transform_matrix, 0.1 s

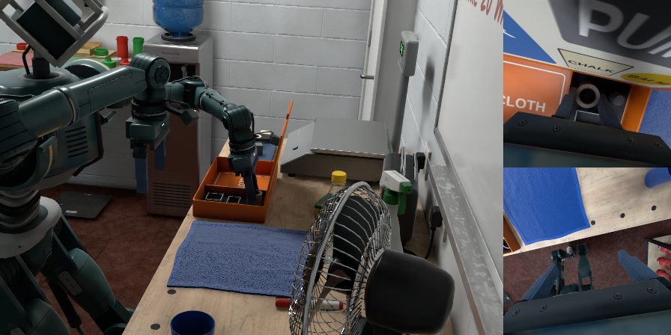R 351 -224 1123, 0 0 -100, 0 -100 0, 110. L 508 178 921, 24 0 -97, 0 -100 0, 39. Base. Camera 685 -1337 1612, -11 92 -38, 99 14 4
right matrix: 1.000 0.000 0.001 0.351 0.000 -1.000 0.001 -0.224 0.001 -0.001 -1.000 1.123; gripper: 0.110
left matrix: 0.971 -0.004 0.241 0.508 -0.005 -1.000 0.001 0.178 0.241 -0.002 -0.971 0.921; gripper: 0.039
base: 0.000 0.000 0.000

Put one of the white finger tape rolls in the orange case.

right matrix: 1.000 0.000 0.000 0.351 0.000 -1.000 0.000 -0.224 0.000 0.000 -1.000 1.122
left gripper: 0.049
